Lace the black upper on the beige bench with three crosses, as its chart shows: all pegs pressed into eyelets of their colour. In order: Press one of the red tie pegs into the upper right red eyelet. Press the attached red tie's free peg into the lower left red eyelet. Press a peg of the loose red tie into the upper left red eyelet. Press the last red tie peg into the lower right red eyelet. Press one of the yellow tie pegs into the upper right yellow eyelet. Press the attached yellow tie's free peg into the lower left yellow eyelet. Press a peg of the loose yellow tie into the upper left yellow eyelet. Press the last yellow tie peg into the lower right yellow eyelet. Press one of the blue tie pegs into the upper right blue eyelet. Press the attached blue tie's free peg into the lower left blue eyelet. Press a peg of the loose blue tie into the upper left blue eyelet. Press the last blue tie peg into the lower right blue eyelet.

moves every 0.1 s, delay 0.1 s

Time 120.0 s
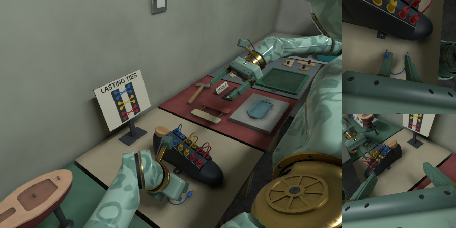C534 R540592422420552470465502594110e656561440 L503629354540580545576499435028e464583258

L486502505516499488500
L491502503510499492500
L496500501505500497500
L499500500502500499500
hold
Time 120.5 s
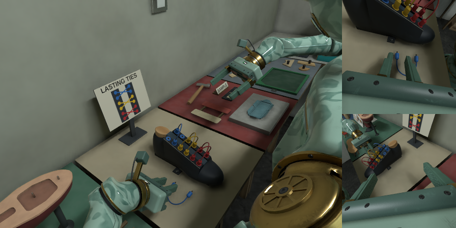C534 R540592423420552470465502594110e656562440 L496629356553557563577500436028e469586250

hold
L502502503500500500495
L504506506499499500500
L505509508
L505511508500499500500
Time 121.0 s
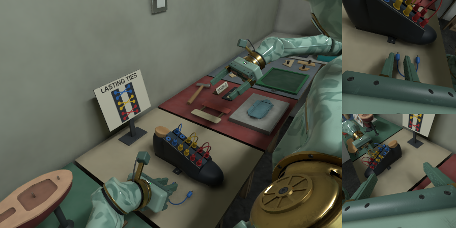C534 R540592423420552470465502594110e656562440 L496631358552557563577499437023e469588251

L504510505
L502507503
L501504501
L501502501500500500477
hold
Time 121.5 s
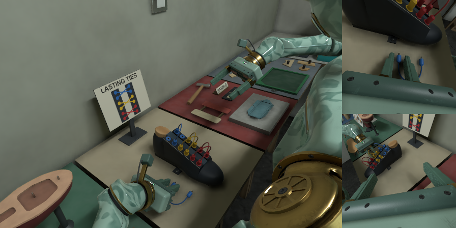C534 R540592422420552470465502594110e656561440 L498634360552557564578499437023e469591254

hold
hold
L502501499
L502497499498499500500
L501490499497497501500
L499476500495495504500
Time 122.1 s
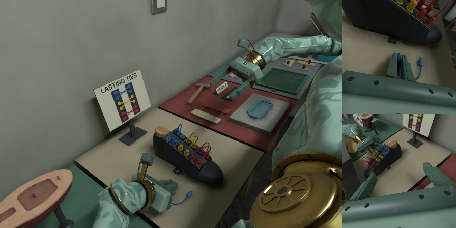C534 R540592423420552470465502594110e656562440 L498634360551558564578499438010e469590254

L498465500493492506500
L497453500490490507500
L497446501487488508500
L498444505483484509500
L500448509480481510500
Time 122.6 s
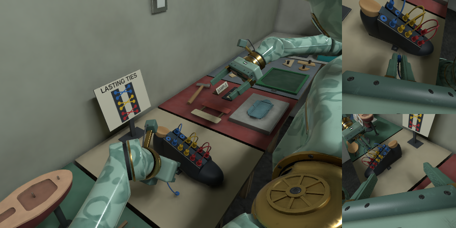C534 R540592422420552470465502594110e656562440 L496612360533574559588499452010e464580256

L502456514477479509500
L503464518475478508500
L505470520474478508500
L506473520474479507500
L507476520474479506500
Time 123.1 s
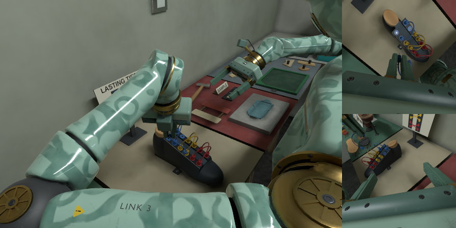C534 R540592423420552470465502594110e656562440 L497593368502596529599502488010e457560290

L508480521474479504500
L510486524474479501500
L512490526474479499500
L511494524478481499500
L508498520482484499500
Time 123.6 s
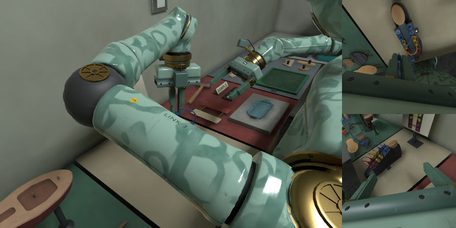C534 R540592423420552470465502594110e656562440 L502585381496598480597508524010e471539323

L501510514489490499500
L495522510494495499500
L490531507498498499500
L489532505
L492525504
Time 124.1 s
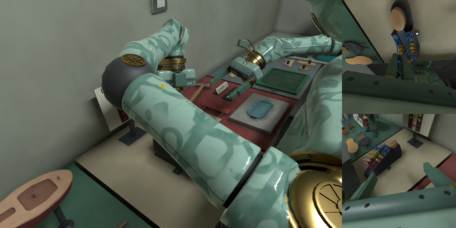C534 R540592423420552470465502594110e656562440 L501594387502594465593511535010e481540336

L495517503
L498508501
hold
hold
hold
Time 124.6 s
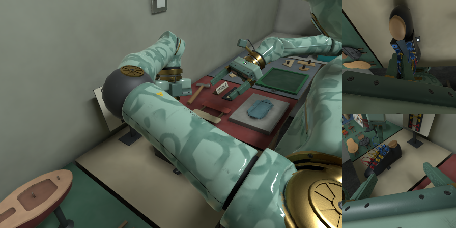C534 R540592423420552470465502594110e656562440 L499600388501594466593511535010e481545337

hold
L500502501
L499504502
L498506502
L498507501
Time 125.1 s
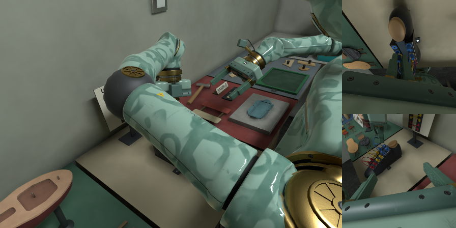C534 R540592423420552470465502594110e656562440 L498601389501594466593511535010e481546337

L498507498
L497506494
L497504489
L497503487
L498504491500499500500
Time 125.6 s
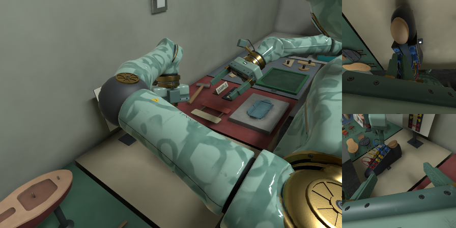C534 R540592423420552470465502594110e656562440 L497604387501594466593511535010e479548336

L498504495
L499503498
hold
hold
L500499500
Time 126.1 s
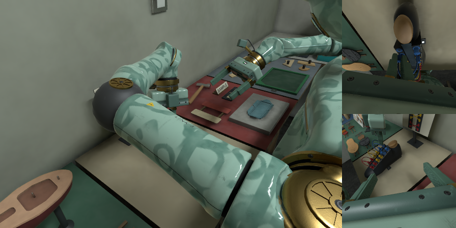C534 R540592423420552470465502594110e656562440 L496606384502594466593511536010e476549333

hold
L500500500501501500500
L500501500
L499502500
L499504500
L499505500
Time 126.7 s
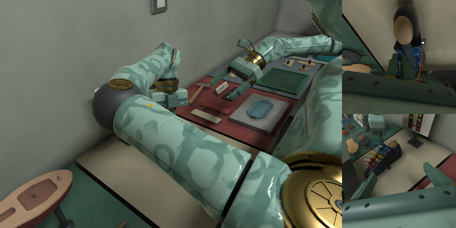C534 R540592423420552470465502594110e656562440 L496607385501594467593511535010e476550333

L499505501
L498506501
L498508501
L497511501
L496513502501500500500
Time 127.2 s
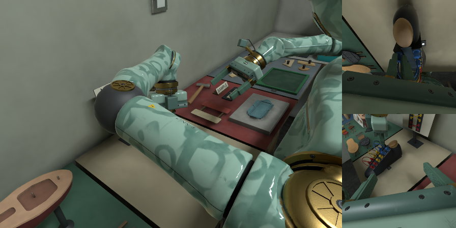C534 R540591422420552470465502594110e656561440 L495608385502594466593511535010e477551334

L496516503
L495518503
hold
hold
L497510501
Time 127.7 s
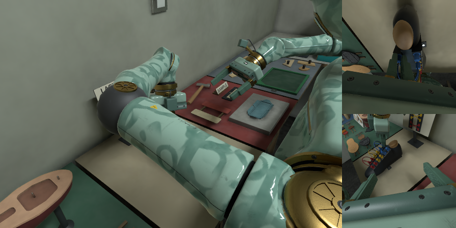C534 R540592422420552470465502594110e656562440 L495610385502594465593511536009e477552335

L498506501
L499503500
L500499500
L500498500
hold
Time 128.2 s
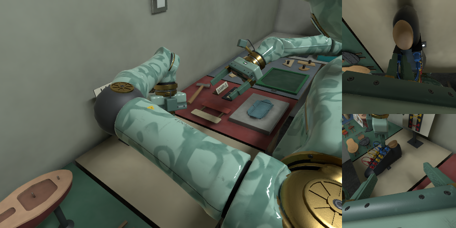C534 R540592423420552470465502594110e656562440 L495610385502594466593511535009e476552334

hold
L500499500
L500499500500500500510
hold
hold
hold
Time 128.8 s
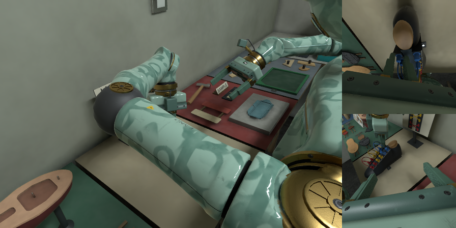C534 R540592423420552470465502594110e656561440 L495610385502594466593511535019e476551334

L500500500
L499497503501497499500
L499493507502494499500
L498488513504489498500
L498484517505483498504e501503502
L503487515507477497500
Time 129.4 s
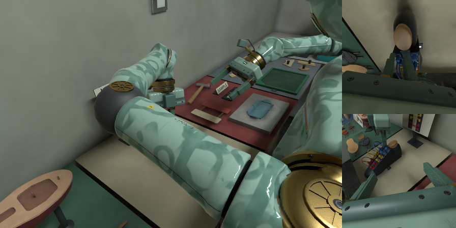C534 R540592423420552470465502594110e656562440 L494607388506595470590508543019e477551334

L508492510508474496500
L511497504508475496500
L513500500506480497500
L515505496504488498500
L516509493502495499500
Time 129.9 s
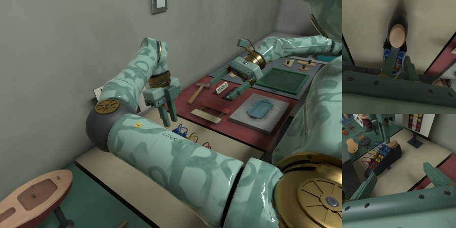C534 R540592422420552470465502594110e656562440 L498603393521597487565496576023e472558330

L517511490
L516511489
L513509491
L510507494
L506503497
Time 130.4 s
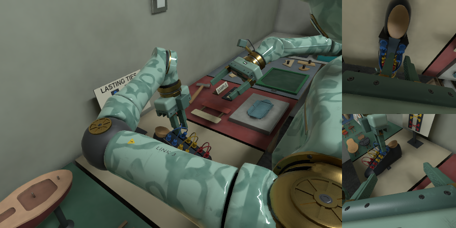C534 R540592423420552470465502594110e656562440 L506608389522597490562494579023e470565326

L503501498500500500477
hold
hold
hold
hold
L501497499499500500500
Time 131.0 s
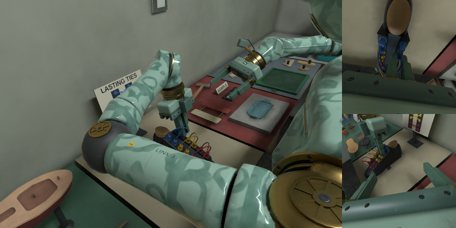C534 R540592423420552470465502594110e656562440 L508609388522597490562494579010e470566326

L501495499498500499500
L500496500494501496500
L499497501491501493500
L499498501491501493500
L499498501493501495500
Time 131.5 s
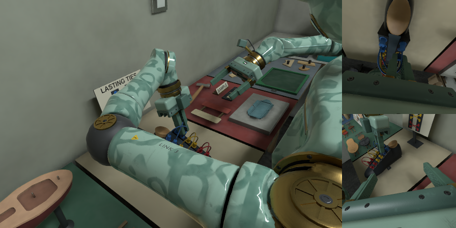C534 R540592423420552470465502594110e656562440 L507608388528594481562498578010e472564329

hold
hold
L501499499500500500500
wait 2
L500500500
hold
L500501500
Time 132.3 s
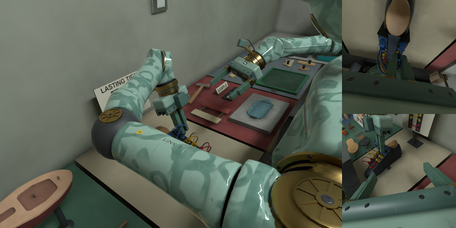C534 R540592423420552470465502594110e656562440 L507608388531592476563499578010e474563331

L499502501
L499504501
L499505501
L499506501
L498508501
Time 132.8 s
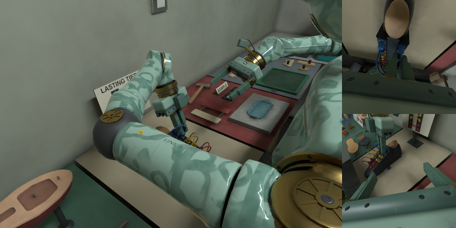C534 R540592423420552470465502594110e656562440 L507609389531592476563499578010e474563331

L497511501
L497514502
L496516502
L496518502
L496518502
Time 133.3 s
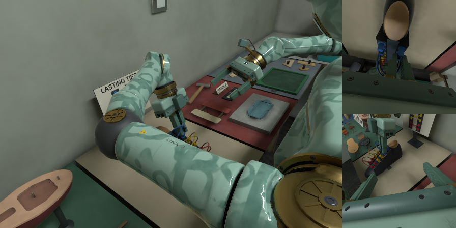C534 R540591422420552470465502594110e656562440 L506610389533591475563499578010e474564332

L497516502
L498511501
L499507500
L500503500
L500500499
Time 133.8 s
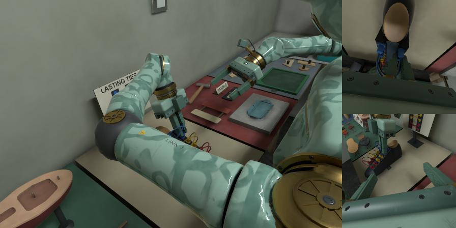C534 R540592422420552470465502594110e656562440 L506611389532592475563499578010e474564332

L500499499
hold
hold
hold
L500500500500500500510
hold
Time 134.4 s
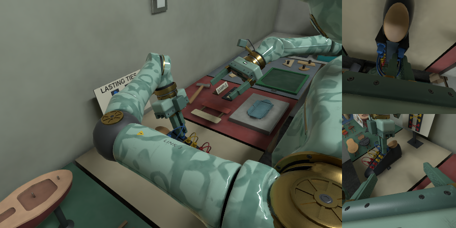C534 R540592423420552470465502594110e656562440 L506611389531592476563499578010e474564331

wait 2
L500499500
L497495502
L493490505
L486482510
L481477513501501501500
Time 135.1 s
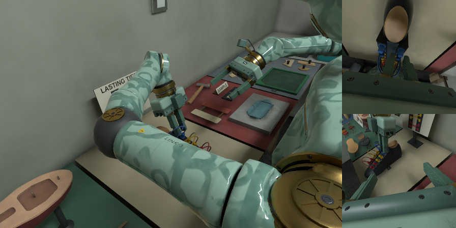C534 R540592423420552470465502594110e656562440 L505609390531592476563499578020e474562332

L481479507503503504500
L482484498506505507500
L484491485511510511500e481495476
L483495475515514514500
L481496466518518516500
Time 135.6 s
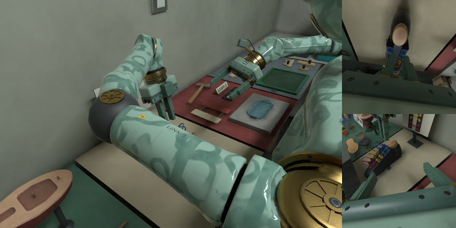C534 R540592423420552470465502594110e656562440 L495600391521596482569498572020e473554330

L479494459519522515540
L479493452518525512540
L479493449518527509540
L480493449519527507540
L482493452522525506532
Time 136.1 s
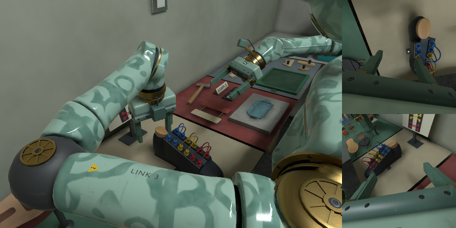C534 R540592423420552470465502594110e656562440 L485598370497599513592498539078e458555297

L485492459525521504500
L487493466527519503500
L489493471529516502500
L491492474530514500500
L493491478528512500500
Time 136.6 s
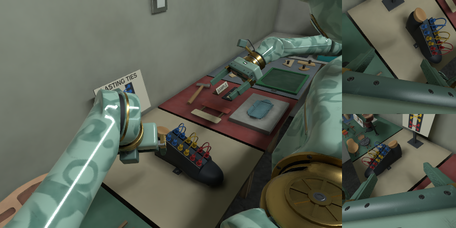C534 R540592423420552470465502594110e656562440 L477594350502582557600497501110e464564249

L494492482525510500500
L495494487519507500500
L495496492512504500500
L498498497506502500500
L500499499
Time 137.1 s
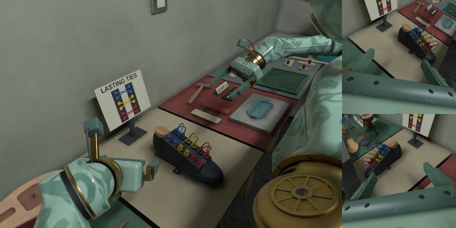C534 R540592422420552470465502594110e656562440 L474591341513555582599500484110e481558225

hold
hold
hold
hold
hold
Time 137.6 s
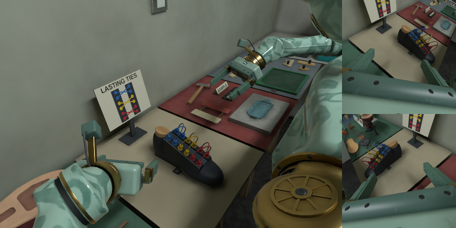C534 R540592422420552470465502594110e656562440 L474591341514554583599500483110e482558225

hold
hold
hold
hold
hold
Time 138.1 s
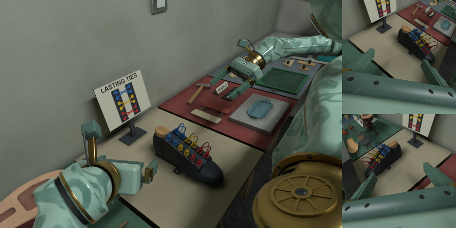C534 R540592422420552470465502594110e656562440 L474591341514554583599500483110e482558225

done
